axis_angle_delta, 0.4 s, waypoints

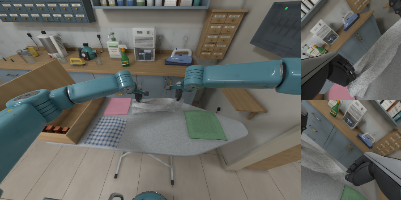R 567 -102 1023, 1 0 -100, 100 -4 1, 0, tips 16 41 123, 21 55 125, 5 53 124. L 569 122 986, 0 0 -100, -100 3 0, 0, tips 16 -43 122, 22 -56 124, 4 -54 124. Base. Head 6 43. Camera 140 8 1399, 73 7 -68, 10 -99 0

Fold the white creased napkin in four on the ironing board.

right position: -3.7 -0.2 -2.9; rotation: -0.01 0.19 -0.98 1.8; thumb: 0.1 1.5 -0.6; index: -0.1 -1.3 -0.5; middle: 0.0 -0.2 -0.1
left position: -2.7 0.0 -2.1; rotation: -0.01 -0.10 -1.00 1.8; thumb: 0.1 -1.2 -0.5; index: -0.1 1.0 -0.4; middle: 0.1 0.3 -0.2
base: 0.0 0.0 0.0
